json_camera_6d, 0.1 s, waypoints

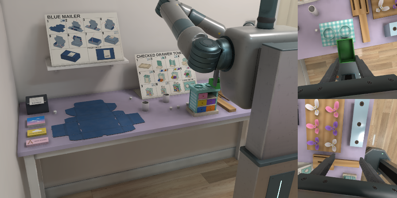R 574 -174 1807, -1 92 39, 31 38 -87, 91. L 385 -86 1588, -5 87 49, 95 -11 30, 56. Base. Camera 762, 1 -92 -39
{"right": {"position": [0.574, -0.174, 1.807], "rotation": [0.950, -0.112, 0.292, 0.312, 0.377, -0.872], "gripper": 0.091}, "left": {"position": [0.385, -0.086, 1.588], "rotation": [-0.314, -0.483, 0.817, 0.948, -0.113, 0.298], "gripper": 0.056}, "base": [0.000, 0.000, 0.000]}

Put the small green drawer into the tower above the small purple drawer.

{"right": {"position": [0.574, -0.174, 1.807], "rotation": [0.950, -0.112, 0.292, 0.312, 0.378, -0.872], "gripper": 0.091}, "left": {"position": [0.397, -0.054, 1.578], "rotation": [-0.315, -0.463, 0.828, 0.948, -0.112, 0.297], "gripper": 0.054}, "base": [0.000, 0.001, 0.000]}
